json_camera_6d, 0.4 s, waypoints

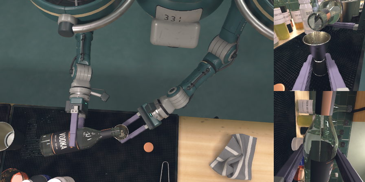R -187 162 884, -3 97 -26, -6 -26 -96, 66. L -53 149 968, -80 56 20, -51 -82 24, 29. Camera 1015, -1 -28 -96
{"right": {"position": [-0.187, 0.162, 0.884], "rotation": [0.998, 0.017, -0.065, -0.058, -0.261, -0.964], "gripper": 0.066}, "left": {"position": [-0.053, 0.149, 0.968], "rotation": [-0.298, -0.086, -0.951, -0.515, -0.824, 0.236], "gripper": 0.029}}

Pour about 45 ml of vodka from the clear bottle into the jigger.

{"right": {"position": [-0.187, 0.162, 0.881], "rotation": [0.999, 0.021, -0.048, -0.041, -0.270, -0.962], "gripper": 0.056}, "left": {"position": [-0.053, 0.149, 0.968], "rotation": [-0.299, -0.086, -0.950, -0.515, -0.824, 0.237], "gripper": 0.001}}
